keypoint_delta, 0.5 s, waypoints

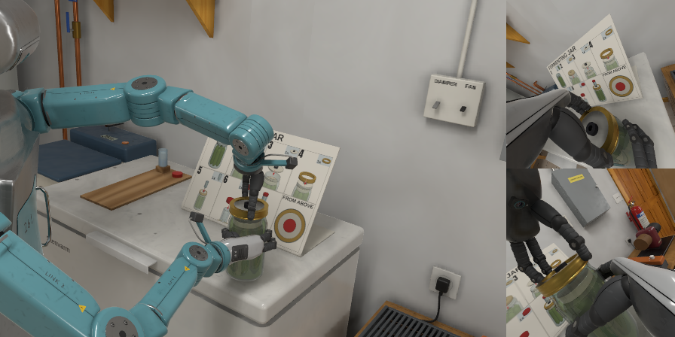R 25 562 1079, 3 20 98, 100 0 -3, 86, tips 15 -5 125, 21 96 126, 4 97 126. L 28 489 1079, 0 100 0, 4 0 -100, 83, tips 14 1 124, 21 -97 126, 4 -98 125. Base. Camera 667, 2 35 94, 100 -7 0

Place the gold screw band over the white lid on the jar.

R500500500514501499485500500t501531502i499471500m500488500 L498502499424501550576501448t502483501i500510501m501505500
